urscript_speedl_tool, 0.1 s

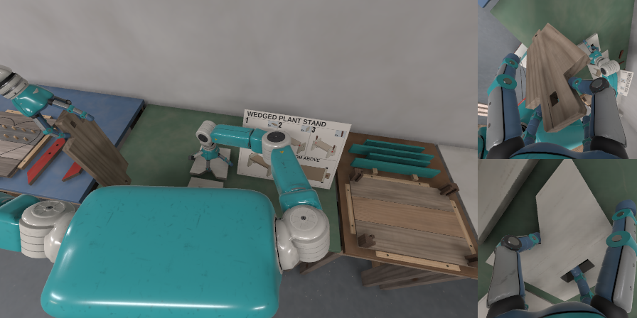R -107 861 579, 1 100 0, 18 0 98, 63, tips 0 -38 123, 95 0 110, 0 38 123, -95 0 110. L -459 464 431, 43 90 -1, 2 0 100, 50, tips 0 31 122, 75 0 122, 0 -32 122, -75 0 122. Base. Camera 878, 2 82 57, 100 -2 0

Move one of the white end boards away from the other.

speedl(in_tool([0.000, 0.000, 0.000, 0.00, 0.00, 0.00]), a=5) # right
rq_move(163) # right
set_thumb([0.000, 0.032, -0.015]) # right
set_index([-0.011, 0.000, 0.010]) # right
set_middle([0.000, -0.026, -0.024]) # right
set_ring([0.011, 0.000, 0.010]) # right
speedl(in_tool([0.000, 0.000, 0.000, 0.00, 0.00, 0.00]), a=5) # left
rq_move(185) # left
set_thumb([0.000, 0.000, 0.000]) # left
set_index([0.000, 0.000, 0.000]) # left
set_middle([0.000, 0.000, 0.000]) # left
set_ring([0.000, 0.000, 0.000]) # left
set_base([0.000, 0.000, 0.00])
